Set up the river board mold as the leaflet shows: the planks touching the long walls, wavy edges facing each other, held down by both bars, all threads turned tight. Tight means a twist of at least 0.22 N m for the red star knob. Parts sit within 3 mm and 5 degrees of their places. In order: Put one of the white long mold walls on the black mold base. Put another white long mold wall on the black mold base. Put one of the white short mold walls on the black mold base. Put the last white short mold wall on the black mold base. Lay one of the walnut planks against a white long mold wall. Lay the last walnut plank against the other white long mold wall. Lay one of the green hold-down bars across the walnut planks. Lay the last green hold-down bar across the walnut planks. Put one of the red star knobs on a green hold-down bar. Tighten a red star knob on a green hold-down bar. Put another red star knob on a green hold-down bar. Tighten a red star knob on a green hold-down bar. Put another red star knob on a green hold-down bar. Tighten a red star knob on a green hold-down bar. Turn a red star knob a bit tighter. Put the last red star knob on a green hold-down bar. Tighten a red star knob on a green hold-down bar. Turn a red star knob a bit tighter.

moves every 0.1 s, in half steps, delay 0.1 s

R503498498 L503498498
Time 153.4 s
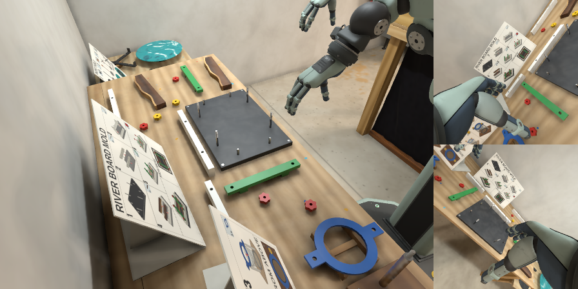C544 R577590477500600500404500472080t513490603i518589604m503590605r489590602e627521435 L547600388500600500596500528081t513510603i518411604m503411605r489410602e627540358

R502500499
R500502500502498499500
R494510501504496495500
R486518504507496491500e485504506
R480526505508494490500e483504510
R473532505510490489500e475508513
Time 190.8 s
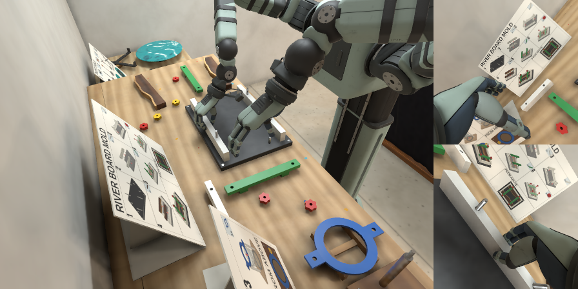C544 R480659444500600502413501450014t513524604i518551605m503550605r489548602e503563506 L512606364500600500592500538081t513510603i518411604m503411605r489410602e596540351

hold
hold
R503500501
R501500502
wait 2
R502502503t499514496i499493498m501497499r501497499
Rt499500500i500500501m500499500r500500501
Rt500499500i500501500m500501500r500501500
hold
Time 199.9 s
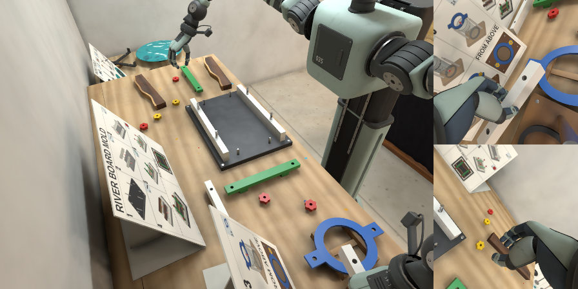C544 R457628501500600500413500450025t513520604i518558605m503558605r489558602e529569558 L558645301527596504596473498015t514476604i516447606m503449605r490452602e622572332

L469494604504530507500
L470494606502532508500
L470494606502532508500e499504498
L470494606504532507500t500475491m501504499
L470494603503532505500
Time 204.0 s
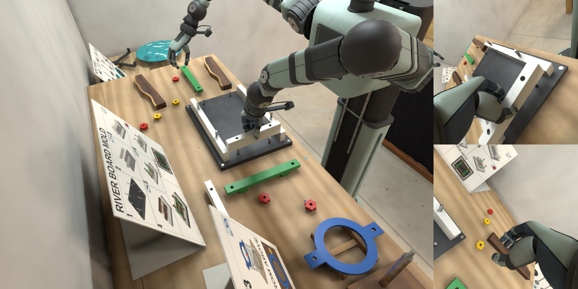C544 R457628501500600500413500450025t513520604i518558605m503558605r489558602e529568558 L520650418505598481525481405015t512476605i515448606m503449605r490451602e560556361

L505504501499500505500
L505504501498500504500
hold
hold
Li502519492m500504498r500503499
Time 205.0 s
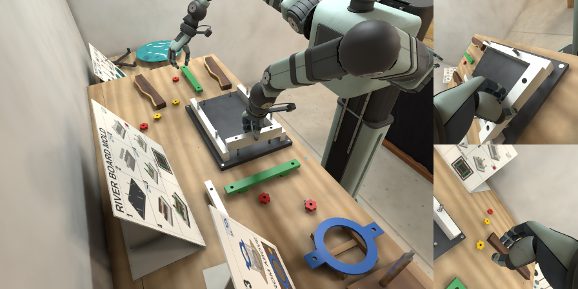C544 R457628501500600500413500450025t513520604i518558605m503558605r489558602e529568558 L520652418502598480526480405015t510476604i519448605m503448605r489449603e560556361

L503508498
L502508499
L502510499t503475491
L503512498
L502498499500500500500
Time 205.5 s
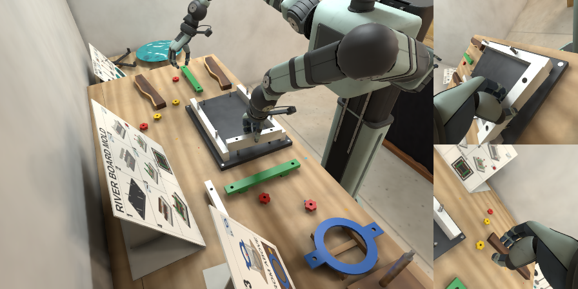C544 R457628501500600500413500450025t513520604i518558605m503558605r489558602e529568558 L520654418500598480525481405015t511476604i518449605m503449605r489450602e559557361

hold
hold
hold
Lt504474490
hold
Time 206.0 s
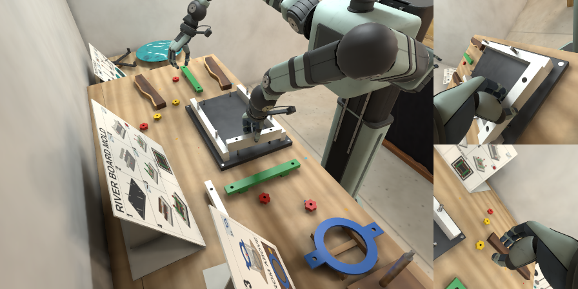C544 R457628501500600500413500450025t513520604i518558605m503558605r489558602e529568558 L520653418500598480525481405015t511476605i518449605m503448605r489450602e559557362

hold
L504500500
L504500500502498499500
L505498497502494499500
L505498497503492501500
L503498498503490501500
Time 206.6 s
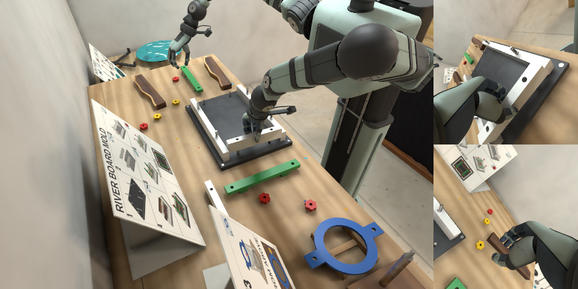C544 R457628501500600500413500450025t513520604i518558605m503558605r489558602e529568558 L521653418501598481527481406015t512476605i518448605m503448605r489450602e560557361

L502496499503490501500
L502496499501492502500
L503498498501496502500
L503498498501498502500
hold
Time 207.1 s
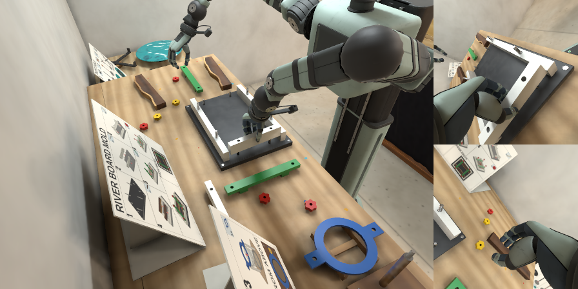C544 R457628501500600500413500450025t513520604i518558605m503558605r489558602e529568558 L521653418502599483534483407015t512476605i518448605m503448605r489451602e561557359

hold
hold
L500496500501504502500
L500496500501506502500t504475490i499516493m500503499r500505498
L502500499
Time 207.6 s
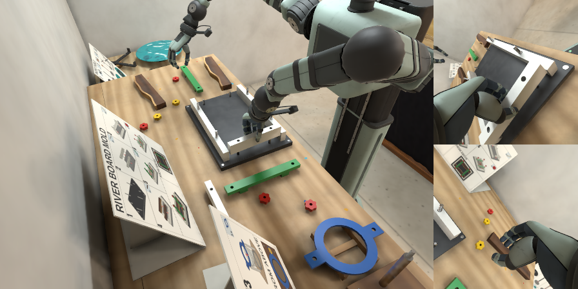C544 R457628501500600500413500450025t513520604i518558605m503558605r489558602e529568558 L520653418500599483532484407015t513476604i518448605m503448605r489451602e561557359

L502506499500502500500
L502508499
L503510501
L502510499
L502510499
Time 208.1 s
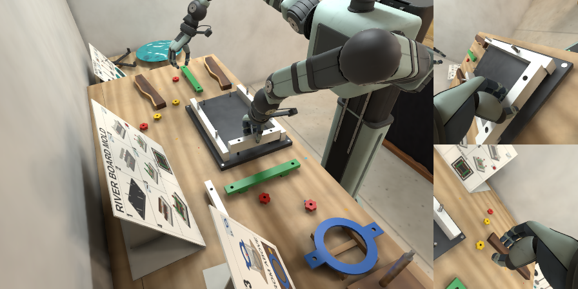C544 R457628501500600500413500450025t513520604i518558605m503558605r489558602e529568558 L520655418500599483531484406015t514476604i519448605m503449605r489451602e560559360

L502512499
L502498499500500500500t501475491i498516494m500502500
hold
hold
hold
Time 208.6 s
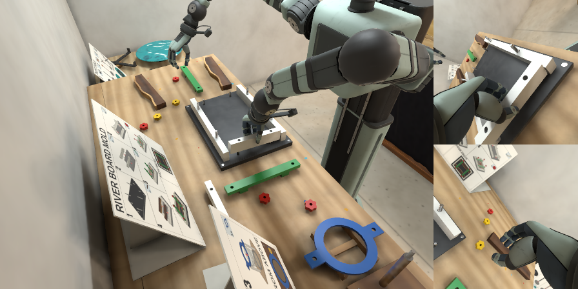C544 R457628501500600500413500450025t513520604i518558605m503558605r489558602e529568558 L520655418500599483531484406015t514476605i519448605m503449605r489451602e560559360

hold
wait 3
L501498497502500499500
L501496497504502495500t500475490i498517493
L498492497507502491500
L498490497508502490500
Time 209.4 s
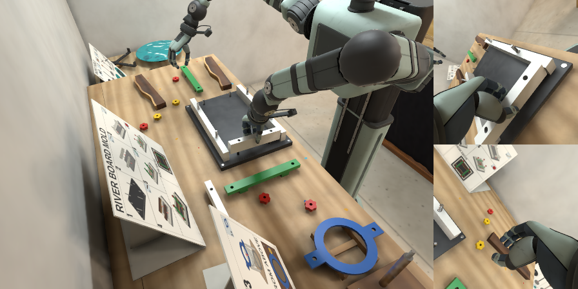C544 R457628501500600500413500450025t513520604i518558605m503558605r489558602e529568558 L520654418503599486529485405015t514476604i518448606m503449605r489451602e560559359

L498490497509504492500
L499494498506502494500
hold
L504498500502500499500
Lt499476491i499518493m500504499r501505498
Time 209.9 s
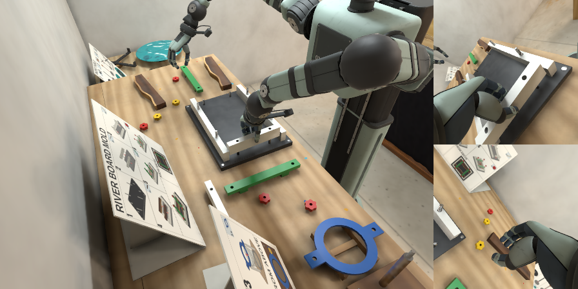C544 R457628501500600500413500450025t513520604i518558605m503558605r489558602e529568558 L520653418508599490527489405015t514476604i517448606m503448605r489451602e560560358

hold
L502498499
hold
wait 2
L506496499499502503500
L508494498499504505500
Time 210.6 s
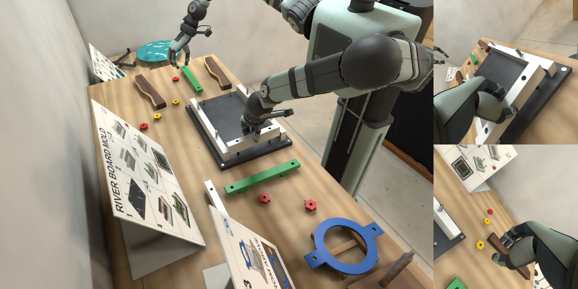C544 R457628501500600500413500450025t513520604i518558605m503558605r489558602e529568558 L520653418507599490527489404015t513476604i516448606m503449606r489451602e561560358

L506498499
L504504500
L503510501
L502510499
L502510499
